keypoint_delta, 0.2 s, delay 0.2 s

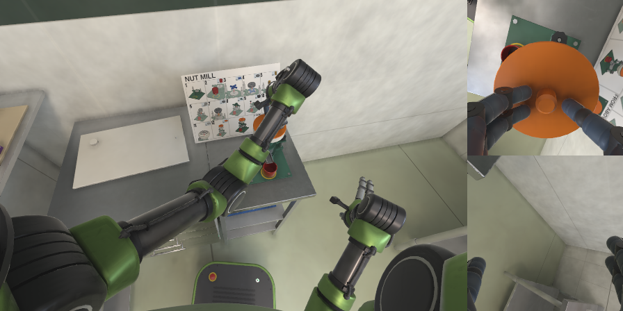R 413 671 257, 42 62 66, 34 -78 52, 126, tips 0 -75 146, 12 74 147, -12 74 147. L 136 550 502, -1 100 -1, -43 1 90, 32, tips 0 27 145, 12 -23 146, -12 -23 146. Base. Camera 778, 0 84 55, 100 0 0

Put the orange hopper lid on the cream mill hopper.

R500500500t500500500i500500500m500500500 L500478499503501493496500507t500498500i500499500m500499500 B500500500
